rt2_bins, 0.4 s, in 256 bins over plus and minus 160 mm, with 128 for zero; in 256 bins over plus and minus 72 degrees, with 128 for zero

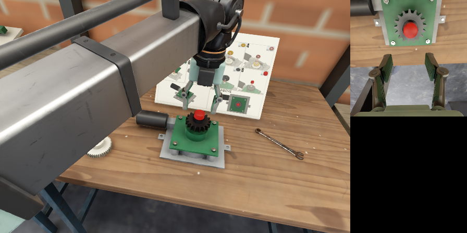R 739 17 191, 0 -1 -100, 51 -86 1, 60. Base. Camera 384 -172 512, 59 44 -68, 64 -76 6

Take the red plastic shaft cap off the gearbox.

0 128 128 127 128 128 128 96 128 128 128
